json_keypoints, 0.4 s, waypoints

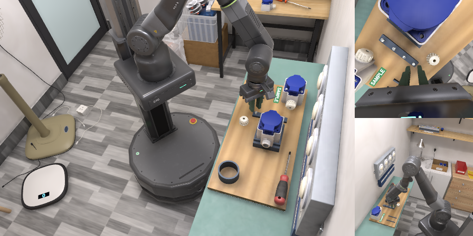R 443 211 860, 0 0 -100, -14 -99 0, 18. Base. Camera 1000 -320 1750, -60 23 -77, 52 84 -15
{"arm": {"points": [442.4, 211.6, 979.6, 445.4, 230.3, 859.6, 440.1, 192.2, 859.7]}, "base": [0.0, 0.0, 0.000]}

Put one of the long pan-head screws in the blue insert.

{"arm": {"points": [443.9, 210.9, 965.5, 446.9, 229.6, 845.5, 441.6, 191.6, 845.5]}, "base": [-0.1, 0.1, 0.000]}
